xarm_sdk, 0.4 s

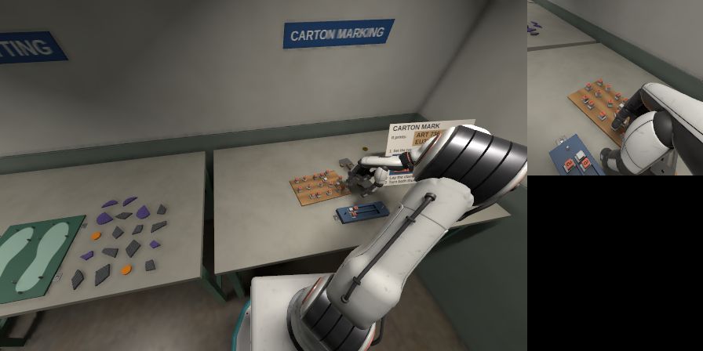R 499 -273 101, -22 28 -94, 82 57 -2, 26, tips 21 33 176, 22 99 178, 9 62 105, -14 57 94, -31 55 84. Base. Camera 20 151 729, 67 -3 -74, -5 -100 0
arm.set_servo_cartesian([498.7, -272.8, 101.3, -178.7, -20.7, 124.6])
arm.set_gripper_position(165)
arm.move_thumb(21.2, 33.0, 176.4)
arm.move_index(21.6, 99.3, 178.3)
arm.move_middle(8.8, 62.2, 105.1)
arm.move_ring(-13.8, 57.2, 93.7)
arm.move_little(-30.6, 55.1, 84.3)
base.move(0.0, 0.0, 0.0)

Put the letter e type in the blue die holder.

arm.set_servo_cartesian([542.3, -268.7, 90.1, -180.2, -5.9, 148.1])
arm.set_gripper_position(166)
arm.move_thumb(21.4, 33.0, 176.4)
arm.move_index(21.3, 99.8, 178.3)
arm.move_middle(8.7, 62.6, 104.3)
arm.move_ring(-13.8, 57.5, 93.5)
arm.move_little(-30.2, 55.3, 84.2)
